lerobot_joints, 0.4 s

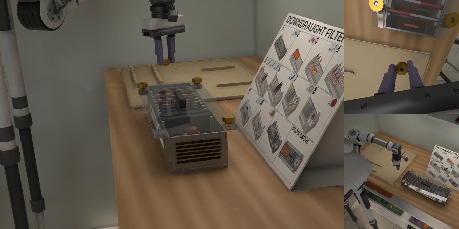R joints -49 107 85 131 74 83 -16, 574 -113 934, 0 1 -100, -92 -40 -1, 25. Torso joints 604. Base. Camera 393 -1544 1232, 12 94 -30, 99 -15 -6
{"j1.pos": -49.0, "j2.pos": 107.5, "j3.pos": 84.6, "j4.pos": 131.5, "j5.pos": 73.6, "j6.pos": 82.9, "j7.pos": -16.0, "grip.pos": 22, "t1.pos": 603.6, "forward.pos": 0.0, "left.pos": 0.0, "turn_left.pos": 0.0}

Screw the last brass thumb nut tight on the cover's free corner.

{"j1.pos": -25.3, "j2.pos": 108.6, "j3.pos": 87.6, "j4.pos": 123.8, "j5.pos": 73.4, "j6.pos": 81.5, "j7.pos": -37.7, "grip.pos": 0, "t1.pos": 604.0, "forward.pos": -0.1, "left.pos": 0.0, "turn_left.pos": 0.0}
